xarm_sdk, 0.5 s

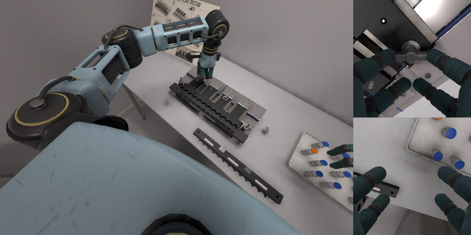R 381 -369 195, 0 0 -100, 20 -98 0, 56, tips 19 -36 131, 19 36 131, -19 36 131, -19 -36 131. L 553 149 112, 3 1 -100, 83 56 2, 31, tips 19 22 131, 19 -25 131, -19 -9 128, -19 9 127. Base. Camera 107 31 548, 38 23 -90, 52 -86 0
right.set_servo_cartesian([381.4, -368.9, 195.1, -180.0, 0.1, 11.3])
right.set_gripper_position(426)
right.move_thumb(18.6, -36.2, 131.2)
right.move_index(18.6, 36.0, 130.8)
right.move_middle(-18.6, 36.2, 130.8)
right.move_ring(-18.6, -36.0, 130.7)
left.set_servo_cartesian([553.4, 149.2, 112.5, 178.6, 0.6, 123.8])
left.set_gripper_position(235)
left.move_thumb(18.9, 22.2, 131.2)
left.move_index(18.6, -24.9, 130.7)
left.move_middle(-18.6, -8.8, 127.6)
left.move_ring(-18.6, 9.0, 127.0)
base.move(0.0, 0.0, 0.0)

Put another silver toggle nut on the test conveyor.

right.set_servo_cartesian([381.3, -368.6, 195.3, -180.0, 0.1, 11.3])
right.set_gripper_position(429)
right.move_thumb(18.6, -35.8, 131.2)
right.move_index(18.6, 36.6, 130.8)
right.move_middle(-18.6, 36.4, 130.8)
right.move_ring(-18.6, -36.7, 130.7)
left.set_servo_cartesian([536.0, 147.1, 111.9, 178.7, 0.4, 66.1])
left.set_gripper_position(118)
left.move_thumb(18.9, 13.2, 129.2)
left.move_index(18.6, -10.5, 127.3)
left.move_middle(-18.6, -9.1, 127.6)
left.move_ring(-18.6, 9.6, 127.3)
base.move(0.0, -0.1, 0.0)
